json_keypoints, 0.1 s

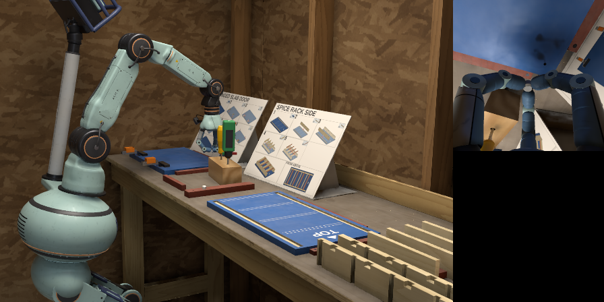R 457 31 71, 1 0 -100, 98 -20 1, 10, tips 0 -14 132, 11 6 131, -11 6 131. Base. Camera -621 -2127 548, 46 87 -19, 88 -47 0
{"arm": {"points": [455.0, 31.2, 190.5, 441.9, 33.9, 70.3, 471.4, 27.7, 70.7], "thumb": [0.0, -13.7, 131.7], "index": [11.2, 6.0, 131.4], "middle": [-11.0, 6.4, 131.2]}, "base": [0.0, 0.0, 0.000]}

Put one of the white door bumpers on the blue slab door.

{"arm": {"points": [479.3, 43.4, 164.7, 470.7, 44.4, 44.6, 490.5, 41.1, 44.8], "thumb": [0.0, -11.5, 130.2], "index": [7.3, 3.3, 128.6], "middle": [-8.0, 4.7, 129.3]}, "base": [0.0, 0.1, 0.000]}
